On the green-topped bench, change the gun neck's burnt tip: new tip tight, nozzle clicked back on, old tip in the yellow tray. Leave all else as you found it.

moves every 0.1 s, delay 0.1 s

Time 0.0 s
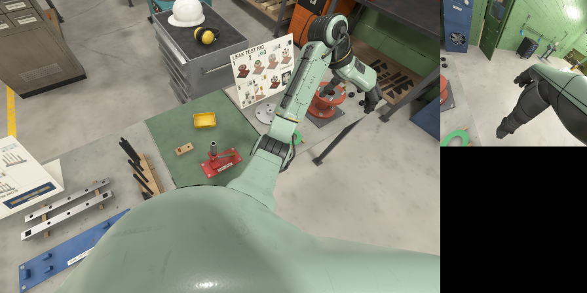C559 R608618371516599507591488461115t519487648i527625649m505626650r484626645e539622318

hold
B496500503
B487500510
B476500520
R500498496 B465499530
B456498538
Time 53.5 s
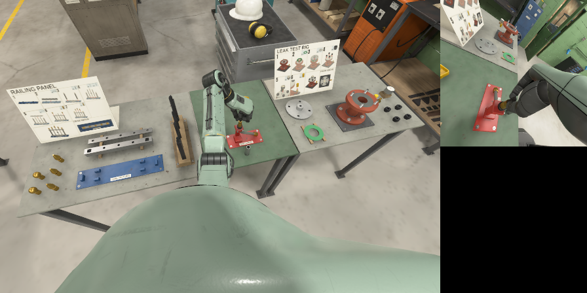C559 R527682401500600500600500494001t519541648i521569650m508553589r487548580e498638314

Rt502519493i503481492r500500496
R499499500500498500500t502518494m500500496r500500496
R499499500500485500500i503482493m500500496r500500496
R499499500500470501500m500500496r500500497
R500499500500462501500m500500496r500501497
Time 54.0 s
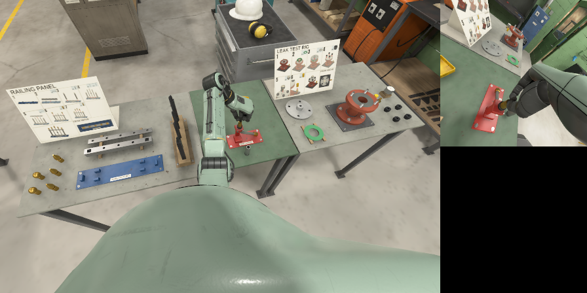C559 R527682401500600500599500510000t519543648i522568650m508552583r487548574e499640311

R500500500500460500500m500500496r500501497
R500500500501461500500
R500500500501463500500m500500497r500501497
R500500499501464500500
R500500500500465501500m500501498r500501498
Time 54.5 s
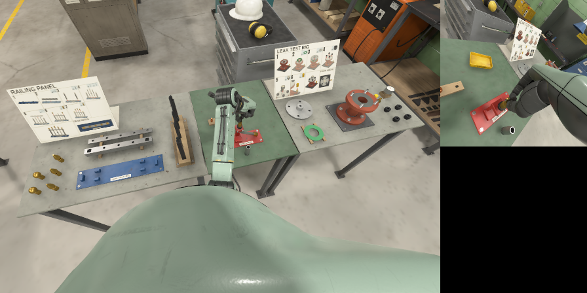C559 R527682402501600500561500579000t519543648i522568650m508552578r487550569e505652293

R500500500500466501500
R500500500501467501500m500501499r500502499
R500500500500467501500
R500500500500467501500
R500500500500466501500
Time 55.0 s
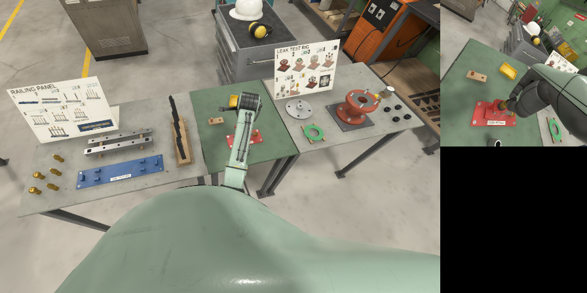C559 R527682402501600500501500600000t519543648i522568650m508554576r487552567e512652292

R500499500500466501500
R500500500500466501500
R500500500500464500500
R500499500500463500500
R500500500499463501500
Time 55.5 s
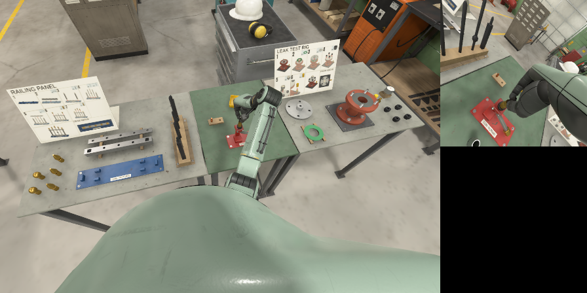C559 R527682402501600501443500582000t520543648i522568650m508554576r487552567e519647299

R500500500499462501500
R500499500499463500500
R500499500499467500500
R500500500499471500500
R500500500499473500500
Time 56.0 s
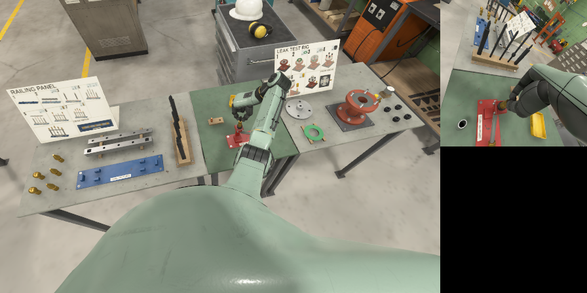C559 R527682402500600501403500523000t520543648i522568650m508554576r487552567e528627319

R500499500499481500500
hold
hold
R500499500500500499500
hold
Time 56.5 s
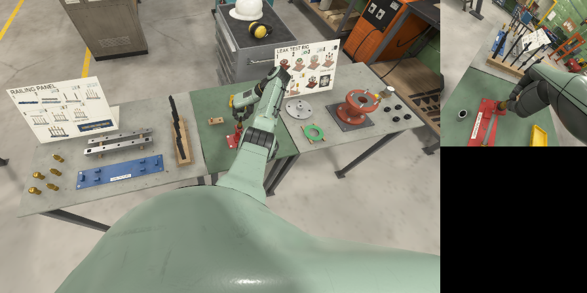C559 R527682401499600500400499507000t520543648i522568650m508554576r487552567e529621324

Rt502516495i503484494
Rt501507498i501493498
Rt500499500i500501500
R500500500500502500500
R500500500500503500500
R500500499500507500500t500499500i500501500
